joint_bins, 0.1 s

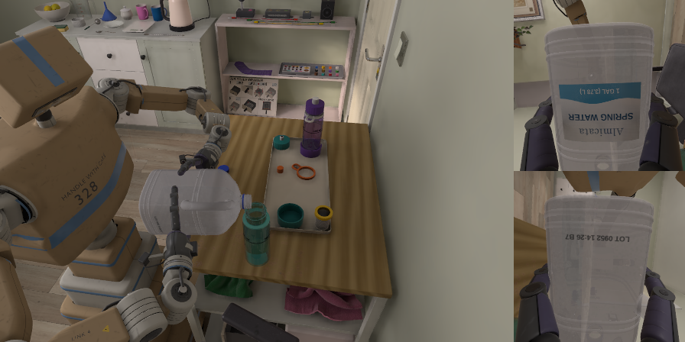R joints 73 50 -73 96 -26 59 61, 374 -92 231, -28 96 -1, -5 0 100, 126, tips 0 -76 145, 0 69 147. L joints 68 39 -71 107 -19 30 66, 368 -19 230, -13 -99 -1, 4 1 -100, 126, tips 0 75 145, 0 -71 147. Torso joints 394. Base. Camera 658 -609 847, -13 74 -66, 99 15 -3

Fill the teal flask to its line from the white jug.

128 128 128 128 128 127 128 229 128 128 128 128 128 128 128 128 128 128 128 128 129 230 128 128 128 128 128 128 128 128 128 128
